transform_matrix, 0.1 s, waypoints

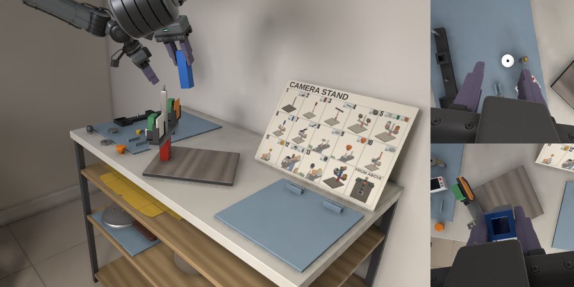R 299 -31 345, 41 17 -89, 64 -75 15, 34. L 289 300 218, 53 0 -85, 0 -100 0, 48. Base. Camera -31 -983 511, 39 83 -39, 91 -41 4
right matrix: 0.647 0.641 0.413 0.299 0.635 -0.753 0.173 -0.031 0.422 0.150 -0.894 0.345; gripper: 0.034
left matrix: 0.849 0.004 0.528 0.289 0.002 -1.000 0.003 0.300 0.528 -0.002 -0.849 0.218; gripper: 0.048
base: 0.000 0.000 0.000

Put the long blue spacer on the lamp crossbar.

right matrix: 0.578 0.740 0.345 0.269 0.704 -0.666 0.247 -0.008 0.412 0.100 -0.906 0.367; gripper: 0.024
left matrix: 0.849 0.004 0.529 0.289 0.002 -1.000 0.004 0.299 0.529 -0.002 -0.849 0.218
base: 0.000 0.000 0.001
